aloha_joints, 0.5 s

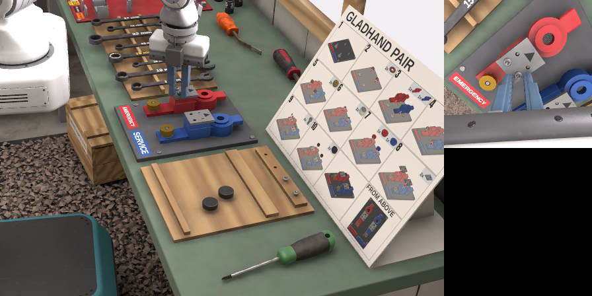R joints 36 20 126 0 34 78, 392 -242 68, 0 0 -100, 91 -42 0, 14. Torso joints 500. Base. Camera 193 -1447 775, 20 80 -57, 98 -20 5
[0.632, 0.341, 2.199, 0.007, 0.601, 1.364, 0.13, 0.500, 0.000, 0.000, 0.000]

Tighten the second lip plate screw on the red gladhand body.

[0.623, 0.344, 2.191, -0.008, 0.604, 0.829, 0.13, 0.500, 0.000, 0.000, 0.000]
